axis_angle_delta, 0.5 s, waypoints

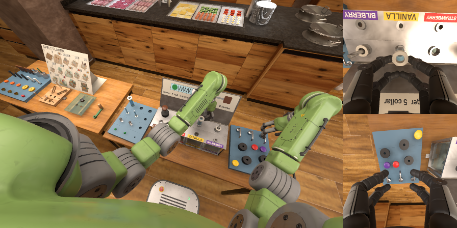R 494 -380 235, 0 0 -100, 4 100 0, 46, tips 18 -31 147, 18 31 146, -18 31 146, -18 -31 146. L 534 -37 206, 0 1 -100, 4 100 1, 28, tips 18 22 146, 18 -21 146, -18 -6 141, -18 7 141. Base. Camera 102 18 836, 52 16 -84, 28 -96 0

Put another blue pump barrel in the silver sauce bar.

right position: 0.0 0.0 0.0; gripper: 4.6; thumb: 0.0 0.0 0.0; index: 0.0 0.1 0.0; middle: 0.0 0.1 0.0; ring: 0.0 -0.1 0.0
left position: 0.0 0.0 -4.9; rotation: -0.67 -0.72 0.14 0.3; gripper: 1.3; thumb: 0.0 -1.4 -0.5; index: 0.2 2.0 -0.7; middle: 0.0 0.2 -0.1; ring: 0.0 -0.2 -0.1
base: 0.0 0.0 0.0
